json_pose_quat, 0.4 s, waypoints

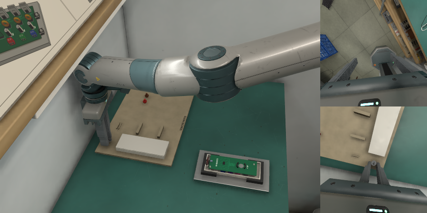R 494 -822 26, -1 0 -100, 85 53 -1, 20. L 414 155 324, 0 0 -100, 0 -100 0, 128. Base. Camera 921 -188 785, -55 -52 -65, -65 76 -5
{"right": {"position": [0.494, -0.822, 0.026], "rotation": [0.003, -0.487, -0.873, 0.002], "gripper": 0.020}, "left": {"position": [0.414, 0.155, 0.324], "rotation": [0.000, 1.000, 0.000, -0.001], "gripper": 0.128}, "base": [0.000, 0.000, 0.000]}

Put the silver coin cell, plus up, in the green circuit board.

{"right": {"position": [0.493, -0.822, 0.034], "rotation": [0.002, -0.487, -0.873, 0.002], "gripper": 0.015}, "left": {"position": [0.414, 0.156, 0.324], "rotation": [0.001, 1.000, 0.000, -0.001]}, "base": [0.000, 0.000, 0.001]}
